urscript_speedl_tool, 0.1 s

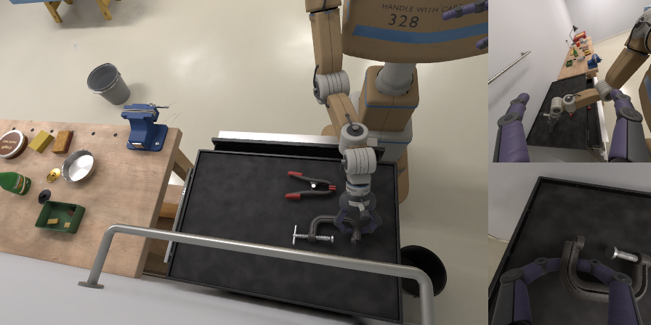R 151 888 167, -2 79 -62, -100 0 3, 13, tips 0 -17 129, 0 12 130. L 346 477 477, -95 29 -10, 1 36 93, 126, tips 0 75 146, 0 -74 147. Camera 1029, -18 89 42, 98 20 0

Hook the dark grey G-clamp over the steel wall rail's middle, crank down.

speedl(in_tool([0.071, 0.037, -0.100, -0.01, 0.04, 0.05]), a=5) # right
rq_move(255) # right
set_thumb([0.000, 0.012, -0.009]) # right
set_index([0.000, -0.019, -0.011]) # right
speedl(in_tool([0.000, 0.000, 0.000, 0.00, 0.00, 0.00]), a=5) # left
rq_move(0) # left
set_thumb([0.000, 0.000, 0.000]) # left
set_index([0.000, 0.000, 0.000]) # left
